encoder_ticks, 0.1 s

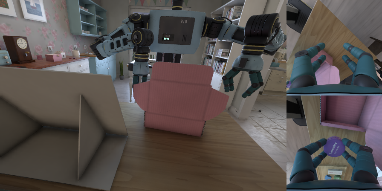R joints 44 43 -53 114 61 -105 57, 417 -170 120, -1 -1 -100, 100 0 -1, 35, tips 19 -25 130, 19 26 131, -19 27 131, -19 -26 131. L joints 64 49 -64 105 75 -100 -94, 469 214 171, 0 0 -100, 81 59 0, 43, tips 19 30 131, 19 -30 131, -19 -30 131, -19 30 131. Torso joints 757. Base. Camera 958 -128 323, -92 -4 -38, -7 100 5
2548,2533,1444,3347,2740,858,2695,35,19,-25,130,19,26,131,-19,27,131,-19,-26,131,2773,2610,1323,3242,2900,915,981,43,19,30,131,19,-30,131,-19,-30,131,-19,30,131,757,0,0,2048

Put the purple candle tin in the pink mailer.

2646,2344,1344,3208,2714,860,2814,20,18,0,120,19,-14,110,-19,-15,109,-19,14,109,2772,2611,1324,3242,2901,915,981,44,19,30,131,19,-30,132,-19,-31,131,-19,31,131,757,0,0,2048
